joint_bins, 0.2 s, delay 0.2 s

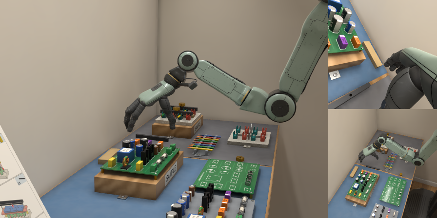R joints -3 13 106 14 -83 -30, 636 89 938, 8 -8 -99, 83 56 2, 115, tips 19 -21 143, 27 134 145, 6 134 145, -16 134 140. Torso joints 707. Base. Camera 149 1483 1320, 30 -93 -21, -95 -31 2

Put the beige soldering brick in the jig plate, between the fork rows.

126 139 111 140 126 104 255 128 128 128 128 128 128 128 128 128 128 128 128 128 128 128 128
